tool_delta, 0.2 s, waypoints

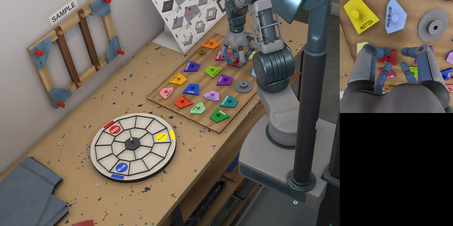R 113 1332 1557, 0 100 0, -98 0 -20, 41, tips 0 -30 157, 30 0 158, 0 30 158, -30 0 158. Base. Camera 1388, -9 72 69, 99 13 0

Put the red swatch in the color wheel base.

R500500501500500500501t500500500i500500500m500500500r500500500 B500500500
